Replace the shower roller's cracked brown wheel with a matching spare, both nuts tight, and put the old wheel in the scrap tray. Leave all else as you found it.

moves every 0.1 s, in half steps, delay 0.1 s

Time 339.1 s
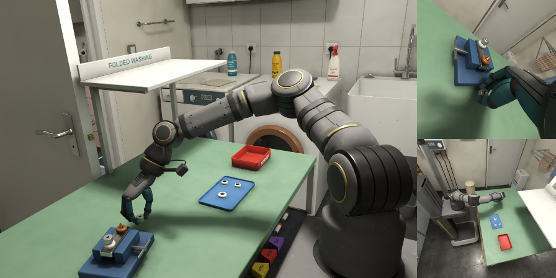C522 R453624424500600499414500449012t512526604i520551605m505551605e547550430

R501528503t500502500i500499500m500498500
Rt500499500i500501500m500501500
Rt500499500i500502500m500501500
Rt500498500i500502500m500502500
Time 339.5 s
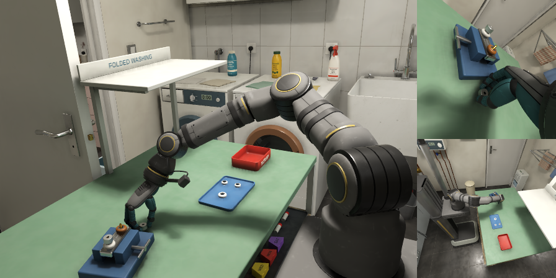C522 R453628425500600500412500452014t512525604i520551605m505553606e546552430

Rt500498500i500503500m500503500
Rt500494500i500506500m500507500
Ri500507500
hold
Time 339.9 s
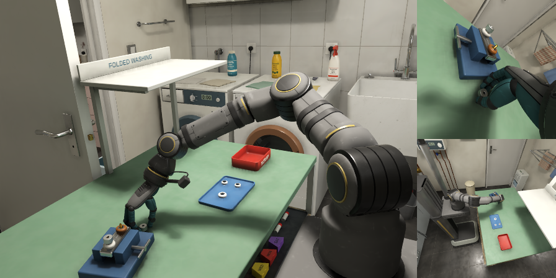C522 R453628425500600500413500452023t512521604i520556605m505558606e546552430

Rm500502499
hold
hold
Ri500501500
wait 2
R500486500
R499468497500502500500t501497500i500503500m500502500
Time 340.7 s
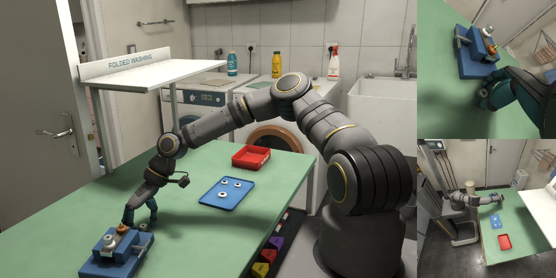C522 R453628425500600500413500452029t512518604i520560605m505561605e546552430

R496442488500506500500
R491422473500510500500t500497500i500503500m500503500
R481402453500516500500
R475394433500520500500t500499500
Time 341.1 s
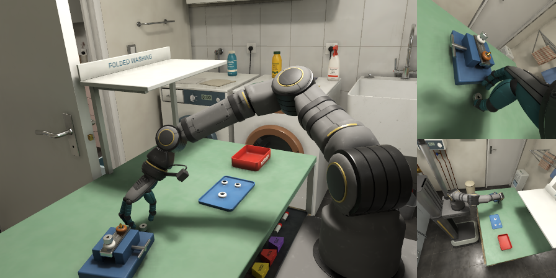C522 R453620423500600500411500454035t513516604i520563605m506563605e547544427

R468406418500526500500e488414446
R468432414500526500500e479422441
R473464428500522500500e476442451
R481486448500516500500e478462462
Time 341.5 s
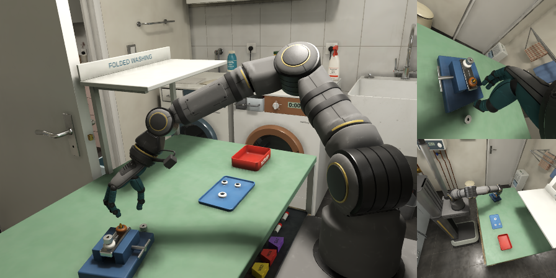C522 R449607412500600500406500465036t513515604i520564605m506564605e546534421

R490498471500510500500
hold
hold
hold
